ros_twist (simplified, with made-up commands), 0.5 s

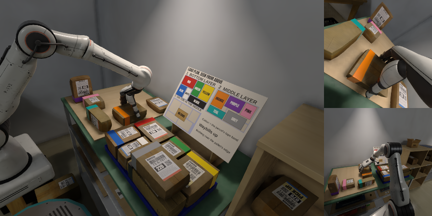R 660 -38 66, 16 -2 -99, 13 99 0, 135, tips 22 -8 177, 29 150 176, 5 146 178, -18 145 172, -40 143 148. Base. Camera 67 -735 625, 68 53 -51, 65 -76 8

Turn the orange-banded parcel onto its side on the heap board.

twist: {linear: {x: -0.001, y: -0.001, z: 0.063}, angular: {x: 0.00, y: 0.00, z: 0.00}}
gripper: {position: 0.116}
thumb: {thumb_x: -0.003, thumb_y: -0.003, thumb_z: -0.003}
index: {index_x: 0.000, index_y: 0.000, index_z: 0.000}
middle: {middle_x: 0.000, middle_y: 0.000, middle_z: 0.000}
ring: {ring_x: 0.000, ring_y: 0.000, ring_z: 0.000}
little: {little_x: 0.000, little_y: 0.000, little_z: 0.000}
cmd_vel: {linear: {x: 0.000, y: 0.000}, angular: {z: 0.000}}
